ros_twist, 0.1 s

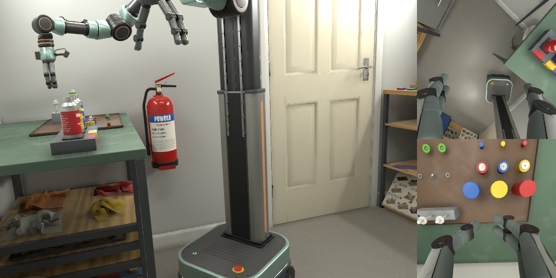R 473 -538 1044, -1 1 -100, 56 83 0, 20, tips 0 -19 146, 12 18 147, -12 18 147. L 596 232 1135, 0 0 -100, 0 -100 0, 126, tips 0 75 145, 12 -74 147, -12 -74 147. Base. Camera 1184 843 1058, -76 -62 -20, -62 78 -6

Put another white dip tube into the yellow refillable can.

right_twist: {linear: {x: -0.100, y: -0.221, z: -0.020}, angular: {x: 0.04, y: 0.03, z: 0.00}}
right_gripper: {position: 0.020}
right_thumb: {thumb_x: 0.000, thumb_y: 0.000, thumb_z: 0.000}
right_index: {index_x: 0.000, index_y: 0.000, index_z: 0.000}
right_middle: {middle_x: 0.000, middle_y: 0.000, middle_z: 0.000}
left_twist: {linear: {x: 0.000, y: 0.000, z: 0.000}, angular: {x: 0.00, y: 0.00, z: 0.00}}
left_gripper: {position: 0.126}
left_thumb: {thumb_x: 0.000, thumb_y: 0.000, thumb_z: 0.000}
left_index: {index_x: 0.000, index_y: 0.000, index_z: 0.000}
left_middle: {middle_x: 0.000, middle_y: 0.000, middle_z: 0.000}
cmd_vel: {linear: {x: 0.000, y: 0.000}, angular: {z: 0.00}}
